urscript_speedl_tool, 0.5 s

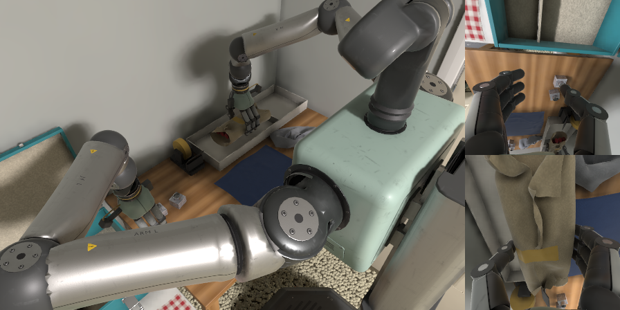R 13 788 996, 1 100 -1, 70 -1 -72, 84, tips 0 -52 145, 23 50 146, 0 50 147, -23 51 147. L -253 737 532, 1 98 19, -72 -13 68, 59, tips 0 39 145, 23 -38 147, 0 -38 147, -23 -37 147. Base. Camera 886, -2 69 72, 100 3 0

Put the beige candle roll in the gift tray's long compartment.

speedl(in_tool([-0.009, -0.061, 0.022, 0.00, 0.00, -0.02]), a=5) # right
rq_move(114) # right
set_thumb([0.000, 0.000, 0.000]) # right
set_index([0.000, 0.000, 0.000]) # right
set_middle([0.000, 0.000, 0.000]) # right
set_ring([0.000, 0.000, 0.000]) # right
speedl(in_tool([0.000, 0.000, 0.000, 0.00, 0.00, 0.00]), a=5) # left
rq_move(134) # left
set_thumb([0.000, 0.000, 0.000]) # left
set_index([0.000, 0.000, 0.000]) # left
set_middle([0.000, 0.000, 0.000]) # left
set_ring([0.000, 0.000, 0.000]) # left
set_base([0.000, 0.000, 0.000])
